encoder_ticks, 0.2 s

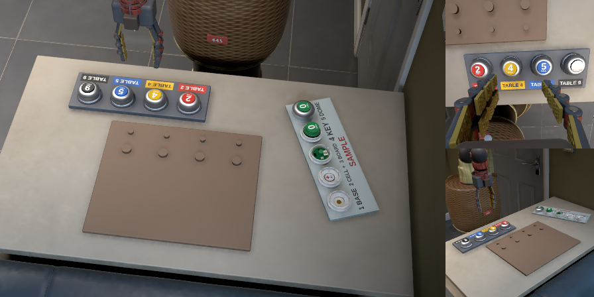R joints 18 0 36 103 1 40 -22, 475 -141 193, -1 1 -100, 6 -100 -1, 70. Torso joints 252. Base. Camera 1612 243 1426, -59 -9 -80, -18 98 2
2254,2051,2461,3226,2060,2507,1795,70,252,0,0,2048

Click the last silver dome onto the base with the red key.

2273,2063,2464,3216,2052,2497,1776,70,252,0,0,2048
